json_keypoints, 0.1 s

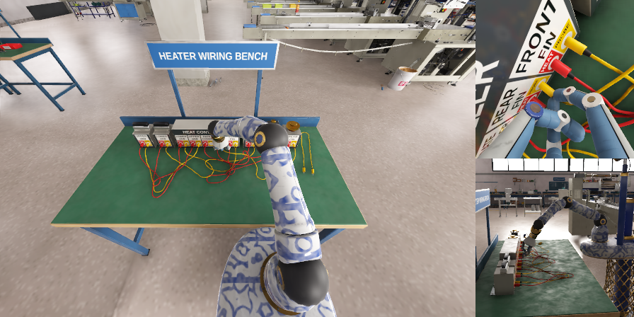R 695 241 46, 46 -2 -89, -89 -1 -46, 12, tips 0 28 100, 8 2 143, -7 1 143. Base. Head 0 49. Camera 18 151 711, 66 0 -75, 0 -100 0
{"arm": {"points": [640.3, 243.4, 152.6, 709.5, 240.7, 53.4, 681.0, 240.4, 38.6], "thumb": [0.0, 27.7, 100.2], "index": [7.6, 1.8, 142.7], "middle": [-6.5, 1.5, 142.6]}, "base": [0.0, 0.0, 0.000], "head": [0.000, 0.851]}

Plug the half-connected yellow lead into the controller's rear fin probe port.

{"arm": {"points": [639.8, 243.6, 151.9, 708.6, 240.8, 52.4, 680.6, 240.5, 38.0], "thumb": [0.0, 27.7, 101.3], "index": [13.6, 4.8, 142.7], "middle": [-12.5, 5.5, 142.6]}}
